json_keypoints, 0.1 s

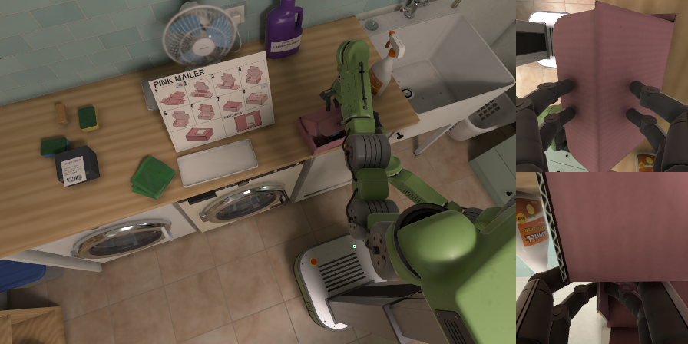R 586 -105 1010, 100 -4 -2, 4 100 3, 0, tips 18 -10 144, 18 3 144, -18 7 144, -18 -5 145. L 576 14 1074, -19 -1 -98, 98 5 -19, 61, tips 19 38 146, 18 -39 146, -18 -40 146, -18 38 146. Base. Camera 114 508 2021, 34 -14 -93, -33 -94 2
{"right": {"points": [465.9, -99.8, 1012.3, 585.3, -115.0, 1010.0, 586.2, -95.0, 1010.6], "thumb": [18.0, -9.6, 144.5], "index": [18.4, 3.0, 144.2], "middle": [-18.4, 7.2, 144.3], "ring": [-18.4, -5.0, 144.5]}, "left": {"points": [598.3, 16.1, 1191.6, 615.1, 16.4, 1066.1, 536.1, 12.4, 1081.4], "thumb": [18.5, 37.6, 146.2], "index": [18.4, -39.0, 146.3], "middle": [-18.4, -40.0, 146.1], "ring": [-18.4, 37.8, 146.3]}, "base": [0.0, 0.0, 0.000]}

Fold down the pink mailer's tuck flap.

{"right": {"points": [465.3, -100.1, 1013.1, 584.6, -115.6, 1010.1, 585.6, -95.6, 1010.4], "thumb": [17.7, 10.0, 133.6], "index": [19.4, -33.9, 114.2], "middle": [-17.4, -22.4, 125.4], "ring": [-17.4, 35.3, 110.2]}, "left": {"points": [594.0, 15.4, 1181.0, 600.0, 16.2, 1058.6, 551.5, 13.7, 1066.1], "thumb": [18.5, 26.4, 144.6], "index": [18.4, -20.7, 143.3], "middle": [-18.4, -18.5, 143.1], "ring": [-18.4, 20.9, 143.3]}, "base": [0.1, 0.1, 0.000]}
